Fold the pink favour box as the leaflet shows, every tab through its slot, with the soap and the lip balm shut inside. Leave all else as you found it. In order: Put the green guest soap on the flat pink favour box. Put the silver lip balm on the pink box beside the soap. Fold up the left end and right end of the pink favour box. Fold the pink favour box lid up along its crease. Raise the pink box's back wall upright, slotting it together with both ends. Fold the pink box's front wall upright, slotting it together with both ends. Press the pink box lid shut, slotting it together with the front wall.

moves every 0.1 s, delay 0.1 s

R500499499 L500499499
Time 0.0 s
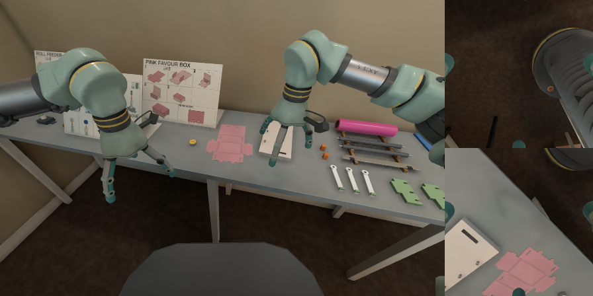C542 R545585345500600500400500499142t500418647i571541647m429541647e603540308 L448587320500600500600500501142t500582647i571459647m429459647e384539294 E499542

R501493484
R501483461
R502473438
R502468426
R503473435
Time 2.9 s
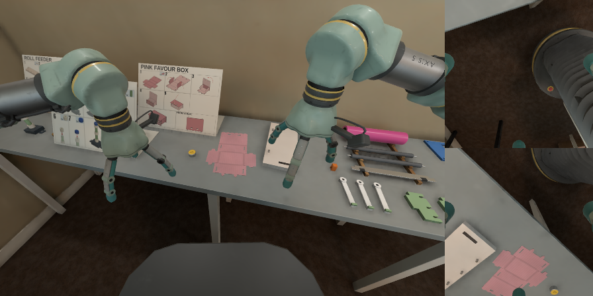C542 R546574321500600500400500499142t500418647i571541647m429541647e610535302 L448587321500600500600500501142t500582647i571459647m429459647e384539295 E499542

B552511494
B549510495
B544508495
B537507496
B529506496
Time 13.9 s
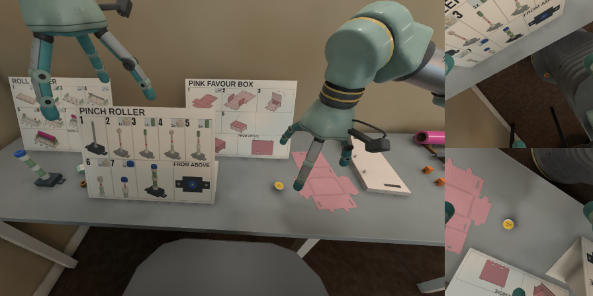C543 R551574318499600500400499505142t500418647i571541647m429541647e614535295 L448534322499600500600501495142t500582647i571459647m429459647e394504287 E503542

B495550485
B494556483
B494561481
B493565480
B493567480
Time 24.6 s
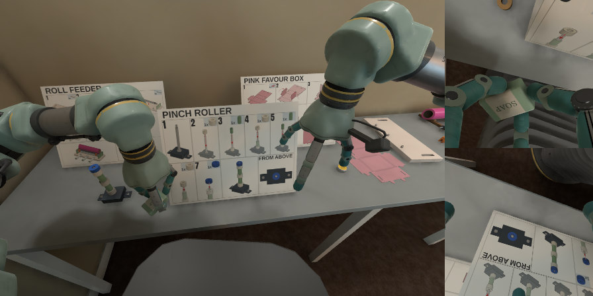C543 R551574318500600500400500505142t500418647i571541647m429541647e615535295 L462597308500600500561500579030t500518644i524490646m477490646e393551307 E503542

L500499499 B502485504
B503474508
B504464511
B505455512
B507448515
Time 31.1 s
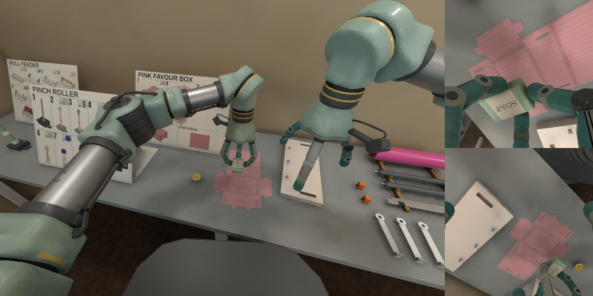C543 R551574317500600500400500505142t500418647i571541647m429541647e614535295 L515604346499599488513512598030t500519644i524490646m477490646e451552325 E503542

L499545499e503534499
L499539499501500500500
L499531499
L499522498
L499517499
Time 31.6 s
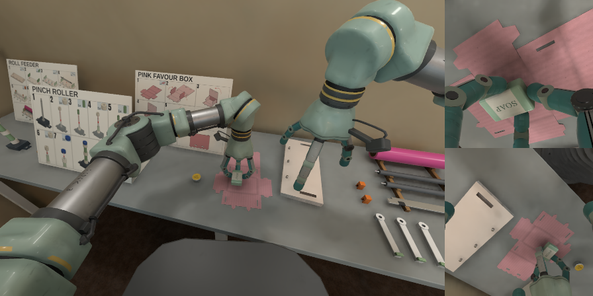C543 R551574317500600500400500505142t500418647i571541647m429541647e614535295 L515620346498599489513511598030t500519644i524490646m477490646e451564324 E503542

hold
L499505499m513502496
hold
hold
hold
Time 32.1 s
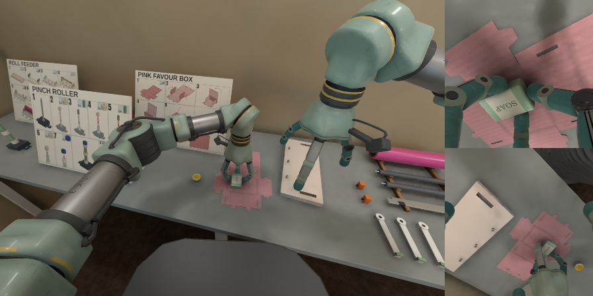C543 R551574317500600500400500505142t500418647i571541647m429541647e614535295 L515624346498599489513511598030t500519644i524490646m477490646e451567324 E503542

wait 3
L498498499
hold
hold
Lm513501496
Lm513501495
hold
hold
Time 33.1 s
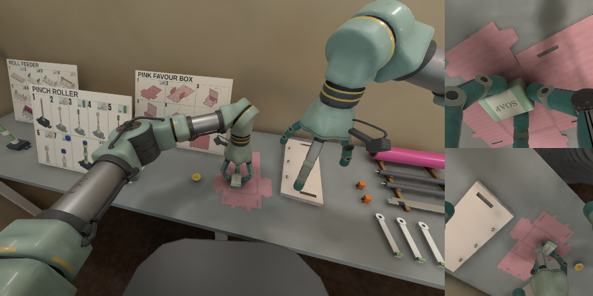C543 R551574317500600500400500505142t500418647i571541647m429541647e614535295 L514624346498599489513511598030t500519644i524491646m477490646e451567324 E503542

Lt500499500i494501498m506501498
Lt500499500i499500500m500500501
Lt500502500i501499500m499499500
Lt500503500i502499500m498499500
Lt500505500i503498500m497498500
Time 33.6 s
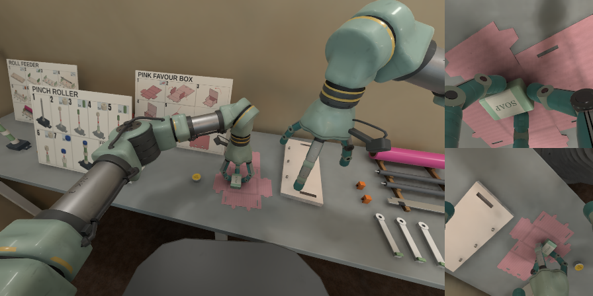C543 R551574317500600500400500505142t500418647i571541647m429541647e614535295 L514624346498599489513511598032t500519644i525490646m475489647e451567324 E503542

Lt500510501i506495500m494495500
Lt500511502i505494500m495495500
Lt500509502i503495500m497496500
Lt500506501m499497500
Li500498500
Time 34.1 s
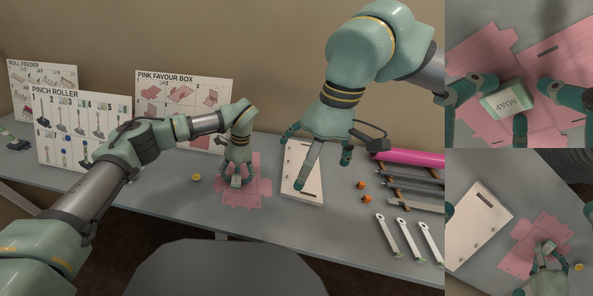C543 R551574317500600500400500505142t500418647i571541647m429541647e614535295 L514624346498599489513511598051t500532646i531484646m470484647e451567324 E503542

hold
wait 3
L499493499
L499482499
L496467500
L489454500
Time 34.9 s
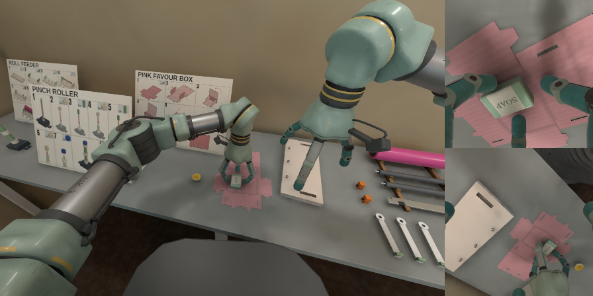C543 R551574317500600500400500505142t500418647i571541647m429541647e614535295 L514622346498599489513511598054t500535646i531482646m470482647e451566324 E503542

L473454501502500500500
L453465503504500499500
L435478505505500499500
L425486506506500499500e430495490
L421490506506500499500e428497486
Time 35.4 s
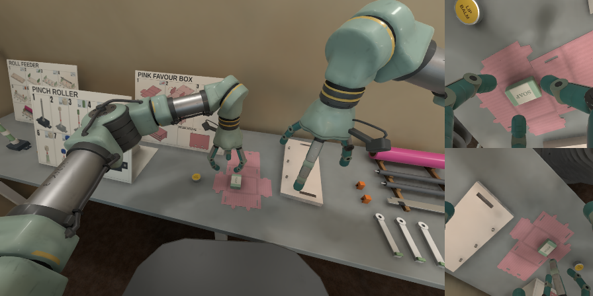C543 R551574317500600500400500505142t500418647i571541647m429541647e614535295 L503608347499600492513508599054t500535646i531482646m470482647e438556324 E503542

L421491505506500500500e430497482
L433493504505500500500e441497482
L456495502e464497487
Le483499493
hold
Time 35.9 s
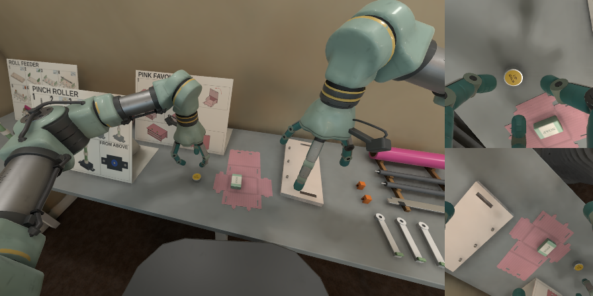C543 R551574317500600500400500505142t500418647i571541647m429541647e615535295 L476605350500600500513500599054t500535646i531482646m470482647e414555318 E503542

hold
hold
hold
L504513494t500502500i501499500m498499500
L509526490
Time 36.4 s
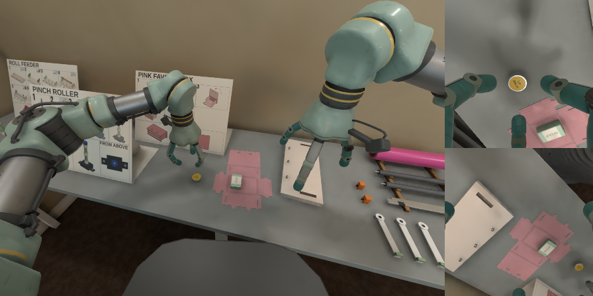C543 R551574317500600500400500505142t500418647i571541647m429541647e615535295 L474605350500600500513500599054t500535646i531482646m470482647e412555318 E503542

L512537487
L511538488
L508533491
L504527494
L502523497
